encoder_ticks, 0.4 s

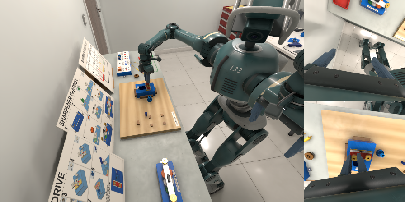R joints 104 73 -104 114 -86 88 -151, 394 -341 104, -1 0 -100, -19 98 0, 17. L joints 32 127 4 124 139 -101 29, 231 347 335, 0 0 -100, 0 -100 0, 110. Torso joints 376. Base. Camera 595 513 706, -19 -72 -67, -95 29 -5
3228,2883,868,3351,1065,3054,334,17,2407,3488,2093,3454,3627,897,2380,110,376,0,0,2048

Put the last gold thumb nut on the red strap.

3230,2884,847,3353,1056,3033,338,11,2409,3486,2090,3457,3624,899,2381,110,378,0,0,2048
